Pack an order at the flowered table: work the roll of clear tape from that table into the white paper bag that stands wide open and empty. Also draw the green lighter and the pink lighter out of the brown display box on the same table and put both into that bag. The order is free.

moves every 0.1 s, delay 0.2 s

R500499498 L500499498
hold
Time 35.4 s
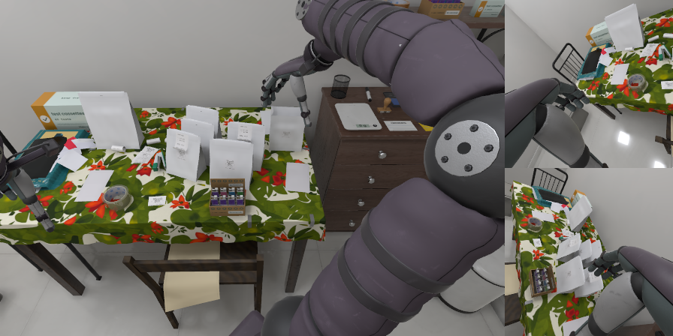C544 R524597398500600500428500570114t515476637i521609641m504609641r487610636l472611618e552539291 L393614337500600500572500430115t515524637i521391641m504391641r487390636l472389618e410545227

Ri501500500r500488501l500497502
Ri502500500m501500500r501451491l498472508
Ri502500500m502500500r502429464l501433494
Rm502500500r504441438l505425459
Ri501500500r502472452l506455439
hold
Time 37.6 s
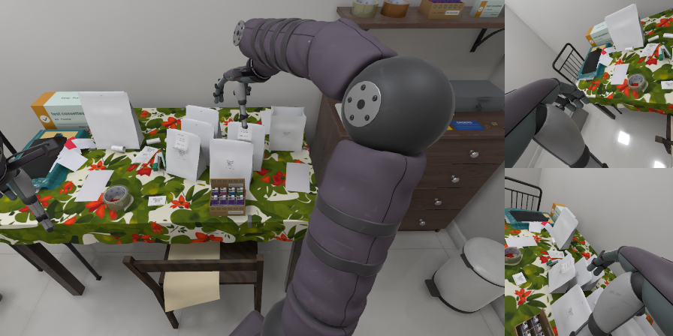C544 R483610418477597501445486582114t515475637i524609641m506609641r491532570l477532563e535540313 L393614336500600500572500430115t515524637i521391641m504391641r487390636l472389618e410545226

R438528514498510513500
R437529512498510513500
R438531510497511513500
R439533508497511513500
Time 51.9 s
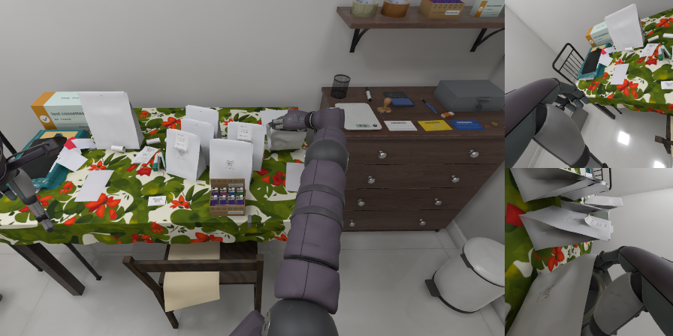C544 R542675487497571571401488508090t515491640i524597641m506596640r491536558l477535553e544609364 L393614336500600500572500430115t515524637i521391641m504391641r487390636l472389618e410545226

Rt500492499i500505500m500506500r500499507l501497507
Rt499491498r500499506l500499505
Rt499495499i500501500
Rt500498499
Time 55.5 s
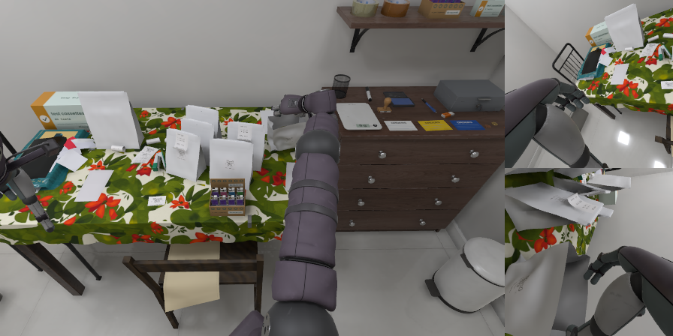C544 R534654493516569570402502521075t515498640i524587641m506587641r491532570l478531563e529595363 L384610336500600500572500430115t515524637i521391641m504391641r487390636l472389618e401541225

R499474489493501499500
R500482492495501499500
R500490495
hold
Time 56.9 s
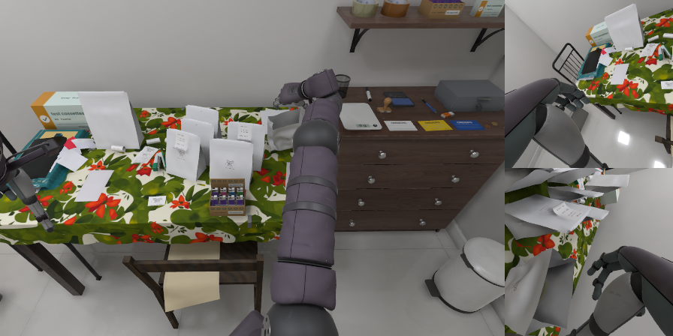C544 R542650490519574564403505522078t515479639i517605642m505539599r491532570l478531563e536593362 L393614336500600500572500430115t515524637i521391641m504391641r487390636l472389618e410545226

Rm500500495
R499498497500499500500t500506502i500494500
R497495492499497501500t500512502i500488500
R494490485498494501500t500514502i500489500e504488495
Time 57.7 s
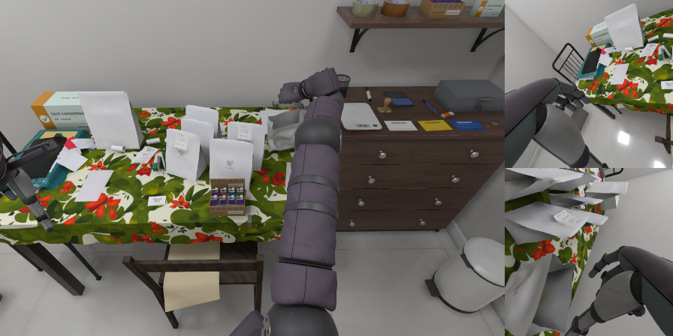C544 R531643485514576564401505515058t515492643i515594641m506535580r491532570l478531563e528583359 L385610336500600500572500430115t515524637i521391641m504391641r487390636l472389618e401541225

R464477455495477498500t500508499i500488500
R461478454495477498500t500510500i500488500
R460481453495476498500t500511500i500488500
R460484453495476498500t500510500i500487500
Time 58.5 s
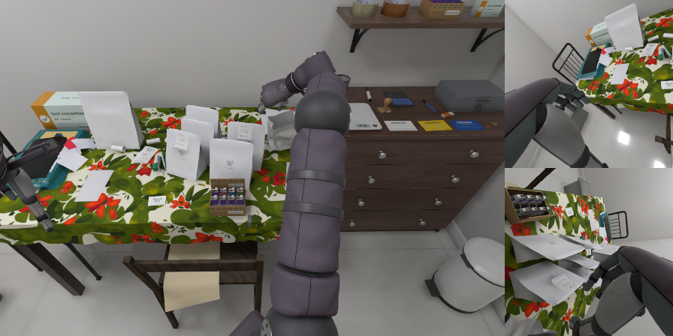C544 R516636459488582556406509467023t515511640i515563641m506535580r491532570l478531563e532567349 L393614336500600500572500430115t515524637i521391641m504391641r487390636l472389618e410545226

R468497447494476499500t500508500e498485487
R470501447494476499500t500502500i500496499e499487489
R472510447494476499500t501506499i501492497m500500498r500500498l500501498
R474519448493477500500t500502499i500500499m501500500r501500500l500501500
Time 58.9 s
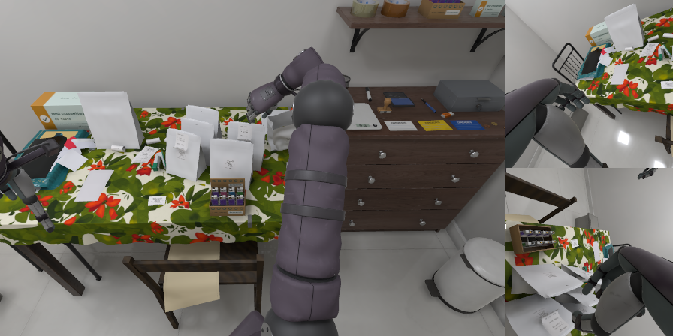C544 R505635442476585546418508444013t515519640i515559641m506535580r491532570l478531563e531561344 L393614336500600500572500430115t515524637i521391641m504391641r487390636l472389618e410545226

R477532451493478500500t500506499i500497499m500500499r500500499l500500499
R481543455494481501500t499503500i499504501m500500501r500500501l500499501
R486553463495484501500t500503500i500498500
R490559470496488501500t500500501i500503501m500500501l500500501
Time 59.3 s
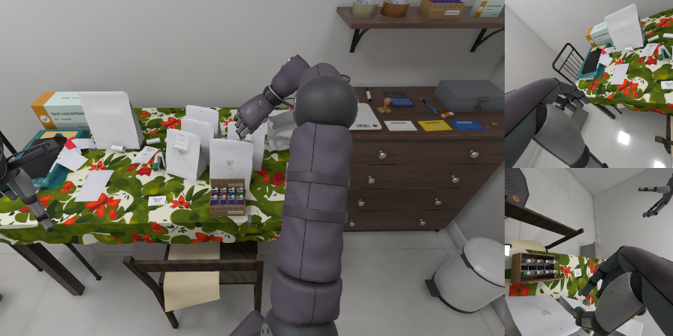C544 R495643424466588532436503423006t515524639i515556640m507535579r491532569l478532562e530560343 L393614336500600500572500430115t515524637i521391641m504391641r487390636l472389618e410545226

R494561478
R496559483499496500500
R498553489500498500500
R499547493
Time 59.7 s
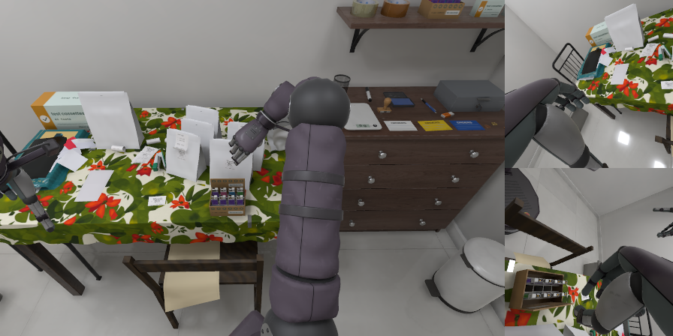C544 R493660417462589525444500417007t515524640i516558640m507535580r491532570l478532563e529564347 L393614336500600500572500430115t515524637i521391641m504391641r487390636l472389618e410545226

R500538496
R501529497
R500517498500500500500
hold
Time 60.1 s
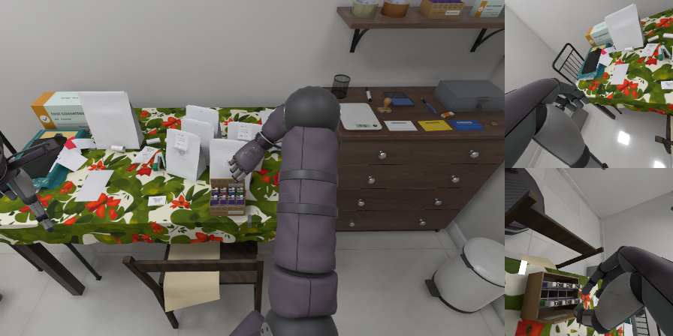C544 R492676415461589525445500416008t515524640i516558641m507535580r491532570l478532563e528570352 L393614336500600500572500430115t515524637i521391641m504391641r487390636l472389618e410545226

hold
hold
hold
R501501503
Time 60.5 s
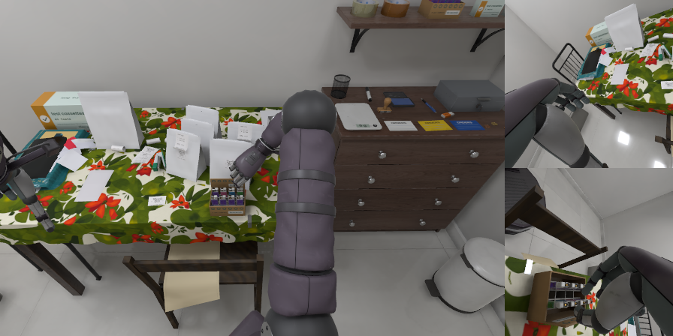C544 R492678415461589525445500416008t515524640i516558641m507535580r491532570l478532563e527571352 L393614336500600500572500430115t515524637i521391641m504391641r487390636l472389618e410545226

R502505506500500499500
R502511507
R502516504
R501518501
R501518499
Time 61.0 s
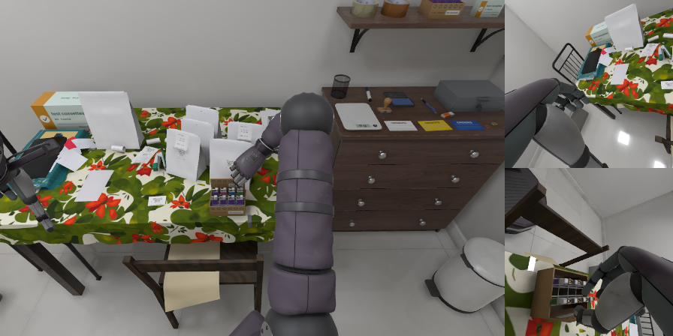C544 R493681417462589524445500416008t515524640i516558641m507535580r491532570l478532563e527574355 L393614336500600500572500430115t515524637i521391641m504391641r487390636l472389618e410545226

R500515499
R500512499
R500510499
R500509498
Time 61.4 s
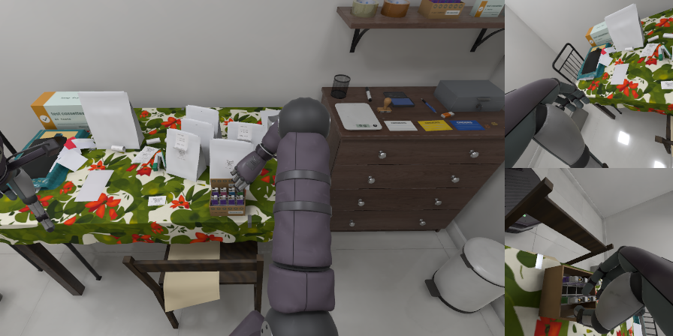C544 R493687417462589524445500416008t515524640i516558641m507535580r491532570l478532563e527577356 L393614336500600500572500430115t515524637i521391641m504391641r487390636l472389618e410545226

hold
hold
R500500499
Rt500506500i499495500
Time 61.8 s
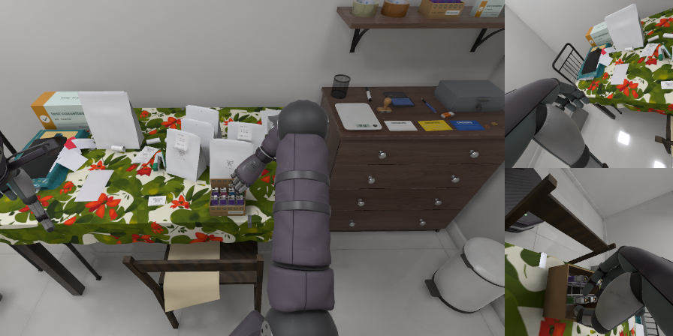C544 R493689417462589525445500416008t515524640i516558641m507535580r491532570l478532563e526579357 L393614336500600500572500430115t515524637i521391641m504391641r487390636l472389618e410545226

hold
Rt500506500i500495500
Rt500505500
Rt501503499i501496498l500500499
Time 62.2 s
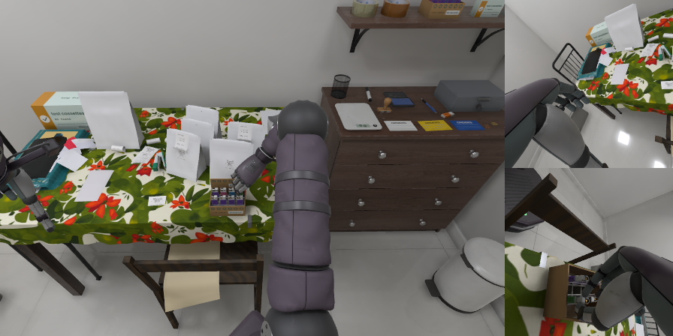C544 R493690417462589525445500416001t515529640i515555641m507535580r491532570l478532563e526579357 L393614336500600500572500430115t515524637i521391641m504391641r487390636l472389618e410545226

Rt501507498i501492497m500500497r500500497l500501497
R500498499t501510496i501489495m500500496r500500496
R500493499i501490496m500500496l500501497
R500487499t501510497i501490496m500500496r500501496l500501497e504493495
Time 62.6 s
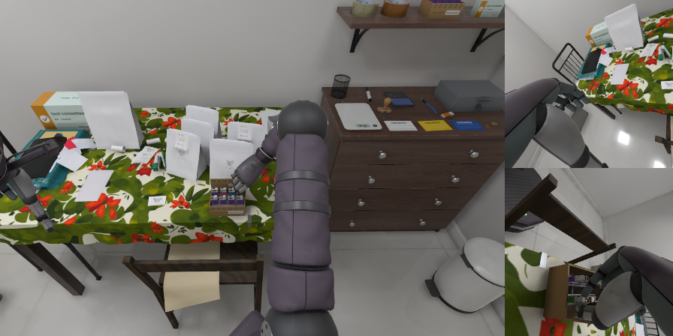C544 R493690417462589524445500416000t515531640i515553640m507535577r491532567l478532560e526579357 L393614336500600500572500430115t515524637i521391641m504391641r487390636l472389618e410545226

R500477499m500500496
R500470498m500500496r500501497l500501497
R500462499m500500496r500501497l500501497
R500458498
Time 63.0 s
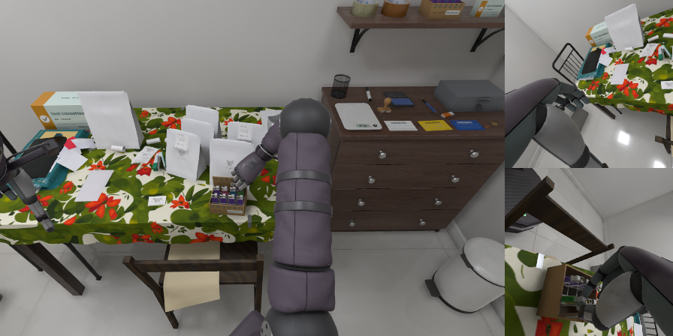C544 R493684417462589525445500416000t515532639i515553640m507535572r491533563l478534557e527576355 L393614336500600500572500430115t515524637i521391641m504391641r487390636l472389618e410545226

R500457498m500500496r500501497l500501497
R500461498
R500473499m500501497r500501497l499501498
hold
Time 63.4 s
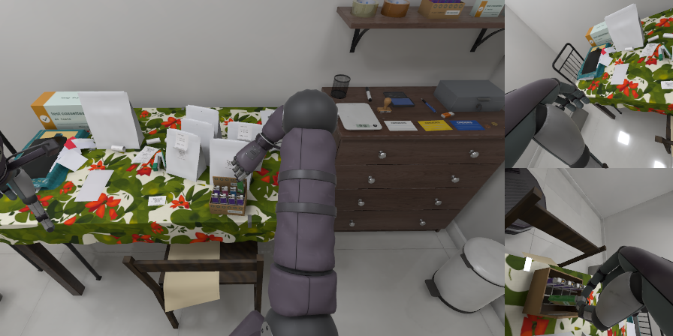C544 R493672417462589525445500416000t515532639i515552640m507535567r491535560l478535553e528569351 L393614336500600500572500430115t515524637i521391641m504391641r487390636l472389618e410545226

R500494499m500502499r499502498
hold
hold
R499487500500501501500
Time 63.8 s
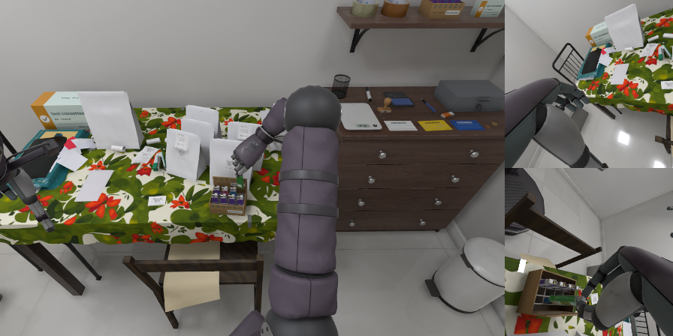C544 R493668417462589525445500416000t515532639i515552640m507537566r490537557l477536552e528568350 L393614336500600500572500430115t515524637i521391641m504391641r487390636l472389618e410545226

R499474502501503501500
R500458505501505501500
R501447507501507501500
R504439512502509501500
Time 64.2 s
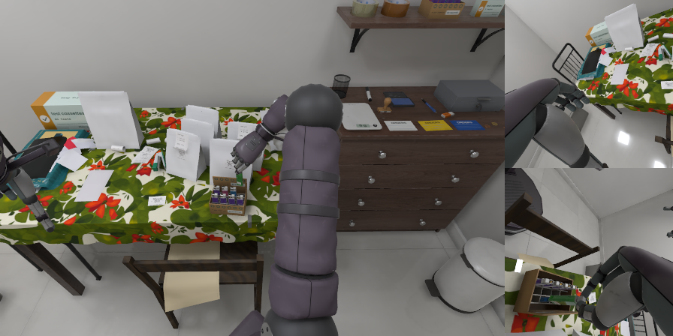C544 R493662418462589526443500418000t515532639i515552640m507538566r490537557l477536552e529565348 L393614336500600500572500430115t515524637i521391641m504391641r487390636l472389618e410545226

R506435516503512501500
R511436524504516501500
R515441530504519501500
R520452537505521501500
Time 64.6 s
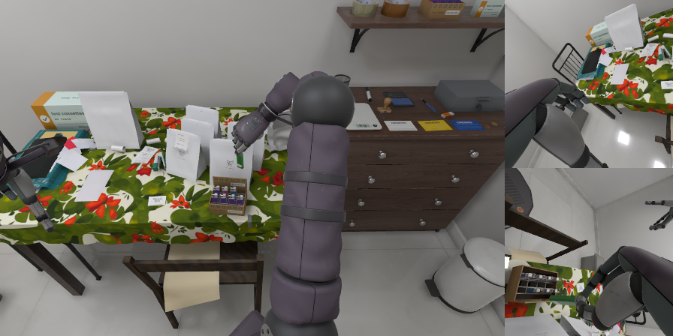C544 R495643423465588533434501425000t515532639i515552640m507538566r490537557l477536552e530559342 L393614336500600500572500430115t515524637i521391641m504391641r487390636l472389618e410545226

R524463543505523501500
R528477547505524502500
R530486550505524502500
R533495551506524503500
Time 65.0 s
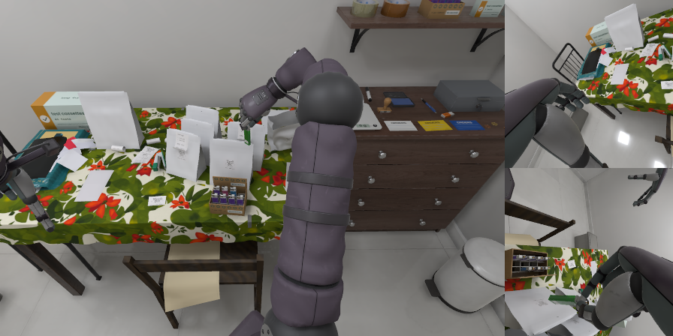C544 R502630437473586544418504443000t515532639i515552640m507538566r490537557l477536552e532558341 L393614336500600500572500430115t515524637i521391641m504391641r487390636l472389618e410545226

R535499552506524503500
R536504553506525503500
R537507553506525503500e507526520
R537511553506524503500e508529521
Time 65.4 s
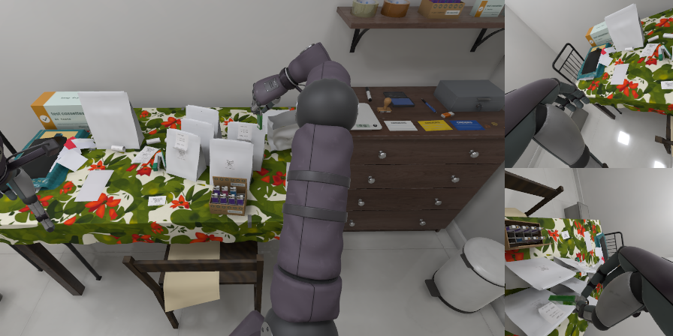C544 R513629454483583554406503466000t515532639i515552640m507538566r490537557l477536552e533564346 L393614336500600500572500430115t515524637i521391641m504391641r487390636l472389618e410545226

R537515552506524503500e508532522
R535517548506522503500
R532519542505520503500
R526518533504516502500
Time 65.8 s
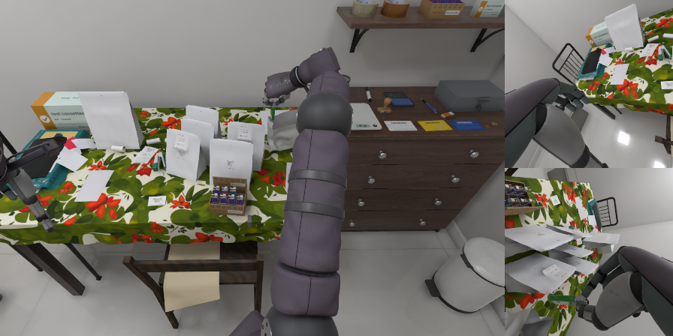C544 R525634471496579561400501492000t515532639i515552640m507538566r490537557l477536552e535574353 L393614336500600500572500430115t515524637i521391641m504391641r487390636l472389618e410545226

R521515525504513502500
R513510516
hold
R502501502501502500500
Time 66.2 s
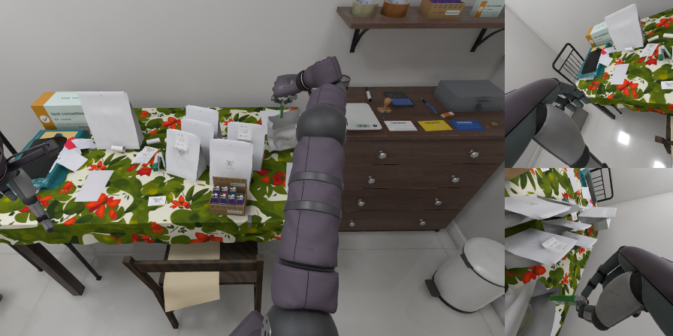C544 R525635481504577564400498508000t515532639i515552640m507538566r490537557l477536552e528578357 L384610336500600500572500430115t515524637i521391641m504391641r487390636l472389618e401541226

hold
hold
R500498498
R500502498
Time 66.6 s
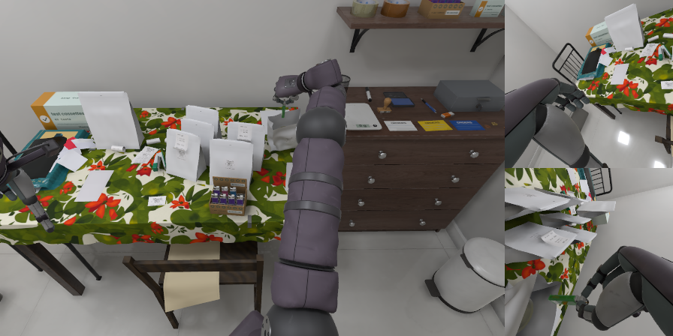C544 R534640482505577564400498509000t515532639i515552640m507538566r490537557l477536552e536583358 L393614336500600500572500430115t515524637i521391641m504391641r487390636l472389618e410545226

R500510499500499499500
R499521501
R499531502501498499500
R499537503501498499500
R499541503501498499500
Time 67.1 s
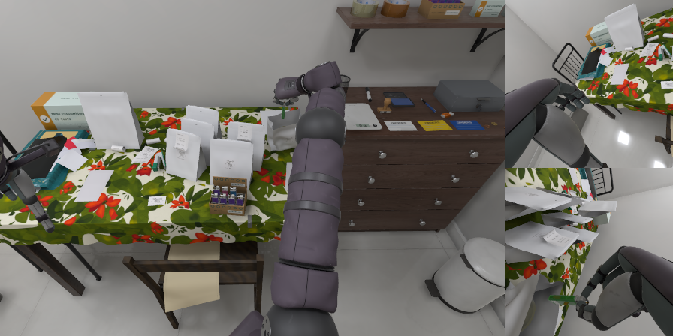C544 R534643483505577564400499509000t515532639i515552640m507538566r490537557l477536552e536585359 L393614336500600500572500430115t515524637i521391641m504391641r487390636l472389618e410545226

R500541504501498499500
R500540503
R499535503500498500500
R499529502500498500500
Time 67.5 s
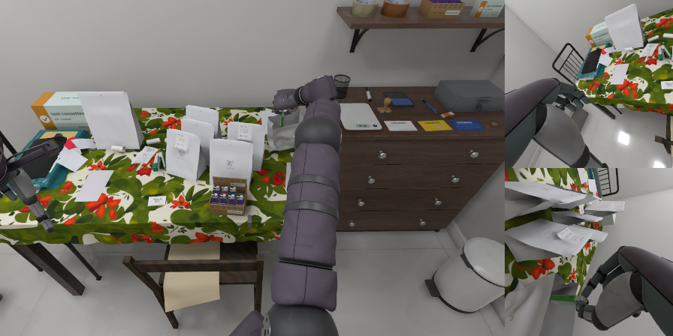C544 R533657484504576565400500506000t515532639i515552640m507538566r490537557l477536552e536593362 L393614336500600500572500430115t515524637i521391641m504391641r487390636l472389618e410545226

R499520501t500504499i501495498
R500511500t499500500i500499500
Rt500498500i500502500
Rt500496500i500504500
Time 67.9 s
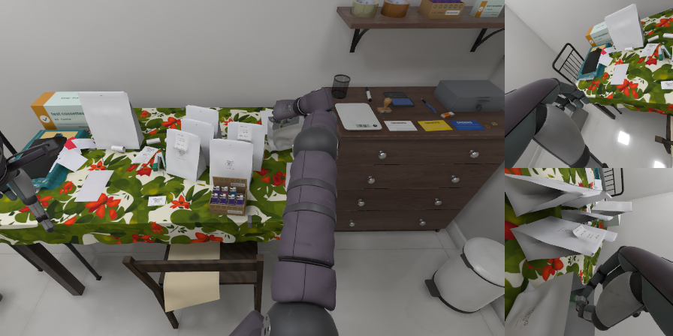C544 R533666485503576565400500504000t516532639i515553640m507538566r490537557l477536552e537599364 L393614336500600500572500430115t515524637i521391641m504391641r487390636l472389618e410545226

Rt500496500i500504500
Ri500503500m500499501r500499501l500499501
Rt500498500i500502500m500499506r500498506l501498505
Rt500498500m500499507r501496508l501498505
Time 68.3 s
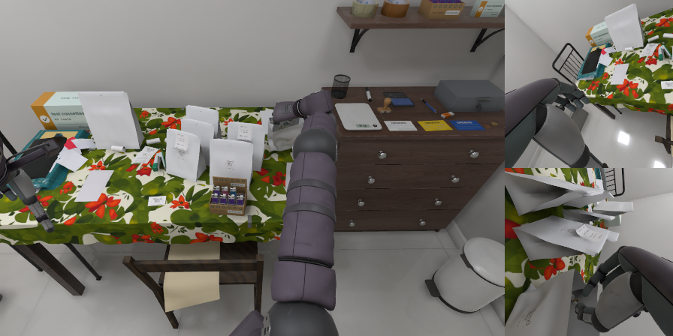C544 R533667485503576565400500504005t515528639i515557640m507538566r490537557l477536552e537600364 L393614336500600500572500430115t515524637i521391641m504391641r487390636l472389618e410545226

Rm500499507r501496508l501499506
Rm500499507r501498506l500498505
Rm500500503r500500504l500498504
Rm500500503r500500503l500499503
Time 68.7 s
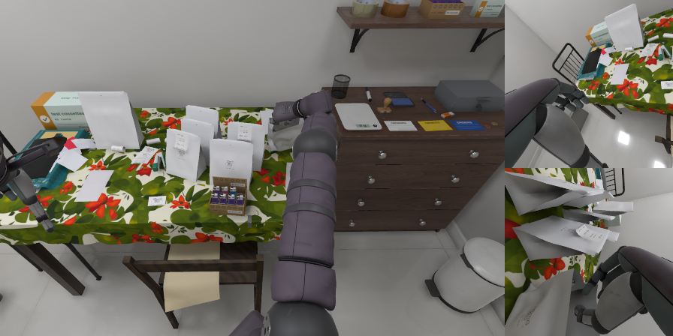C544 R533667485503576565400500504007t515526639i515559640m507535575r491532567l478533560e537600364 L393614336500600500572500430115t515524637i521391641m504391641r487390636l472389618e410545226

Rm500500503
hold
R500497498
R500491497
R500482496500500501500
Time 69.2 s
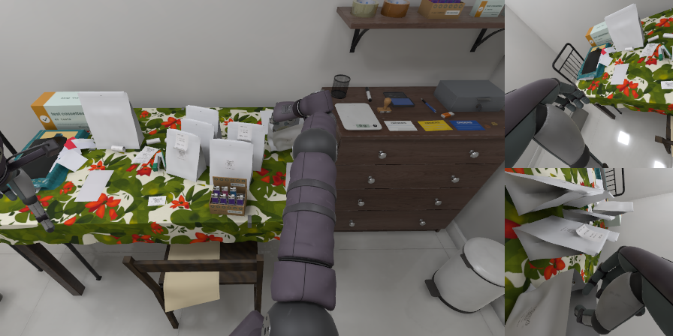C544 R533667485503576565400500504007t515525639i515559640m507535579r491532570l478532563e537600364 L393614336500600500572500430115t515524637i521391641m504391641r487390636l472389618e410545226

R500470494500501501500
R500459492
R496450487499499501500
R490444482498496501500
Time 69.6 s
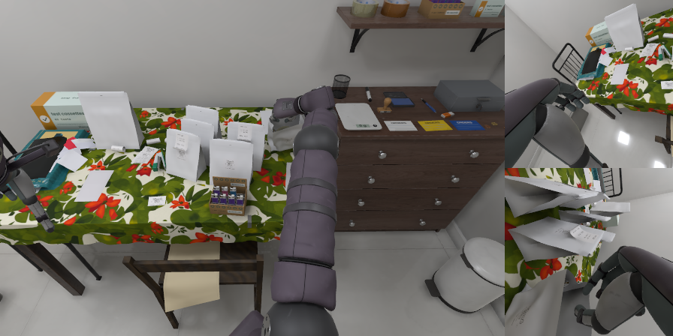C544 R525656484503576565400499505007t515525639i515559640m507535579r491532570l478532563e528590362 L385610336500600500572500430115t515524637i521391641m504391641r487390636l472389618e401541226

R480443474497491501500
R472445467496487500500e497463483
R464450461496483499500
R460456457496480498500
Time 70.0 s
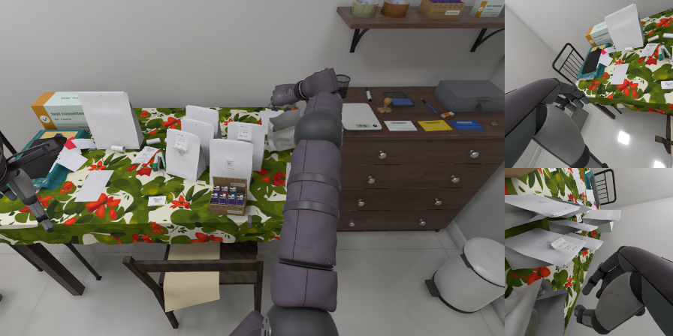C544 R528643478497578563400498498007t515525639i515559640m507535579r491532570l478532563e535582358 L393614336500600500572500430115t515524637i521391641m504391641r487390636l472389618e410545226

R455464453496478497500
R453470451496477497500
R452477449495476496500
R451482448495476496500
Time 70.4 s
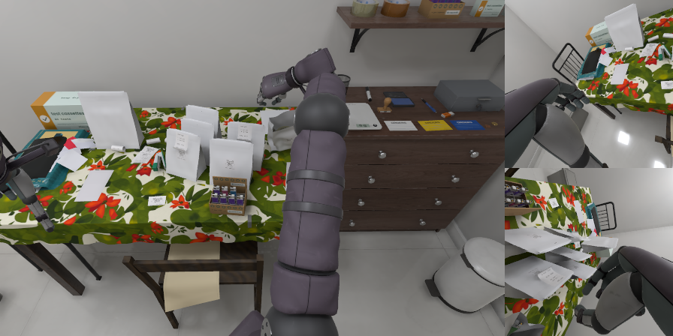C544 R514630464486580558403501476007t515525639i515559640m507535579r491532570l478532563e533570351 L393614336500600500572500430115t515524637i521391641m504391641r487390636l472389618e410545226

R452489447495475496500
R453495446495475497500
R456502445495475497500
R458510445495475497500
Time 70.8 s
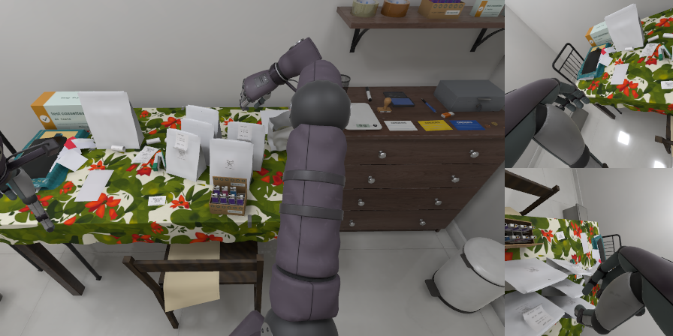C544 R498626448476584549413503451007t515525639i515559640m507535579r491532570l478532563e529562345 L393614336500600500572500430115t515524637i521391641m504391641r487390636l472389618e410545226

R461521447494475497500
R466532450495476497500
R472545456495479498500
R477554462496482499500
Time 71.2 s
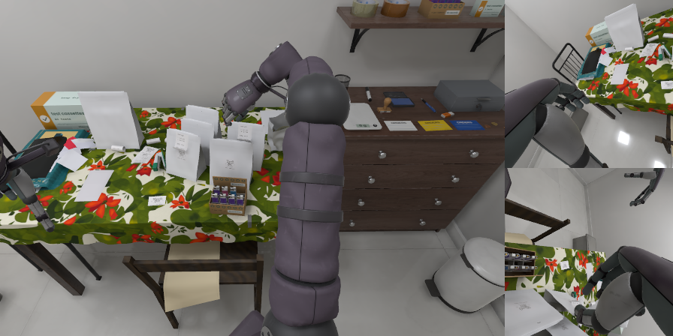C544 R485632431467587537429503430007t515525639i515559640m507535579r491532570l478532563e527559342 L393614336500600500572500430115t515524637i521391641m504391641r487390636l472389618e410545226

R483562470496486499500
R488566476497490499500e495518517
R493568482498493499500
R497565486
